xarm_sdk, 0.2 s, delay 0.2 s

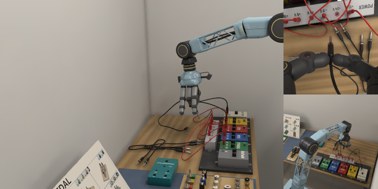R 721 -134 180, -13 4 -99, 3 100 4, 4, tips 0 -14 159, 30 96 175, 0 13 161, -30 104 173. Base. Camera 241 1500 722, 41 -87 -27, -91 -41 -5
arm.set_servo_cartesian([720.8, -133.6, 179.7, 177.9, -7.6, 178.6])
arm.set_gripper_position(23)
arm.move_thumb(0.0, -14.3, 158.9)
arm.move_index(30.3, 96.3, 175.3)
arm.move_middle(0.0, 13.1, 161.0)
arm.move_ring(-30.3, 103.9, 172.9)
base.move(0.0, 0.0, 0.0)

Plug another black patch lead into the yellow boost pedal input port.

arm.set_servo_cartesian([705.5, -168.5, 255.9, 178.8, -0.3, 167.2])
arm.set_gripper_position(0)
arm.move_thumb(0.0, -1.5, 150.6)
arm.move_index(30.3, 95.1, 175.9)
arm.move_middle(0.0, -6.8, 148.8)
arm.move_ring(-30.3, 107.9, 170.0)
